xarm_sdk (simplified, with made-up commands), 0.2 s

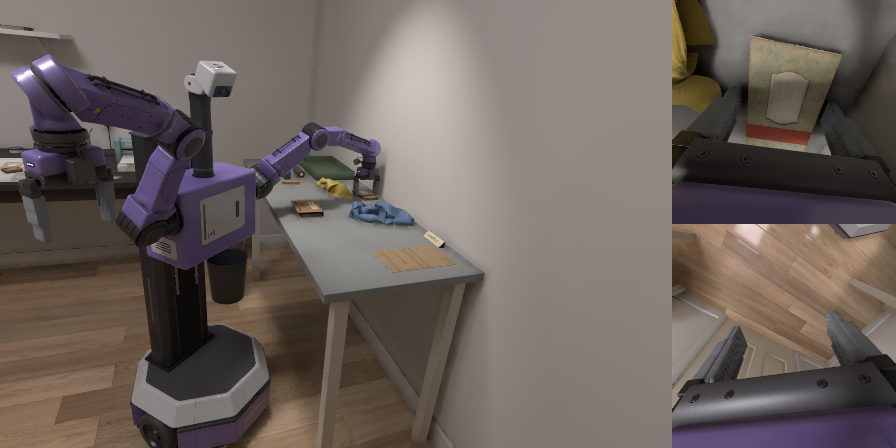R 300 -532 289, 0 0 -100, 0 100 0, 94. L 310 757 14, 0 0 -100, 61 79 0, 94. Base. Camera 923 -870 569, -39 84 -39, 89 45 9
right.set_servo_cartesian([300.1, -531.6, 289.3, -180.0, 0.0, -180.0])
right.set_gripper_position(850)
left.set_servo_cartesian([310.0, 757.1, 13.8, -179.9, 0.1, 142.5])
left.set_gripper_position(850)
base.move(0.0, 0.0, 0.0)

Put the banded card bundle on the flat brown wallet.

right.set_servo_cartesian([300.1, -531.6, 289.4, -180.0, 0.0, -180.0])
left.set_gripper_position(597)
base.move(-0.4, 0.0, 0.0)
